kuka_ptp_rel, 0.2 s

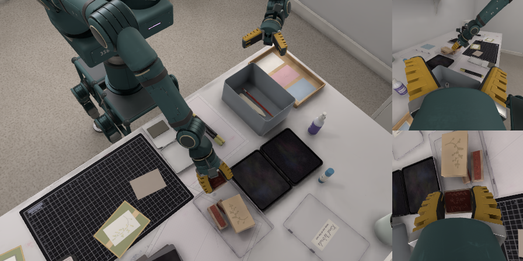R joints -9 71 -15 70 143 -6 47, 777 -106 86, 60 7 -80, -10 -98 -17, 49. L joints 37 43 4 104 74 72 17, 562 259 245, 48 -87 -7, -87 -47 -15, 87. Torso joints 114. Camera 991 -418 1037, -36 34 -87, 64 77 4

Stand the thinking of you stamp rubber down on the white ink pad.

R: PTP_REL {A1 8.18, A2 -4.58, A3 12.49, A4 4.21, A5 -4.09, A6 -2.68, A7 -0.80}
R: GRIP(38.5)
L: PTP_REL {A1 -0.07, A2 -0.20, A3 0.03, A4 0.11, A5 0.03, A6 -0.05, A7 0.11}
SET_torso({t1 -1.5})
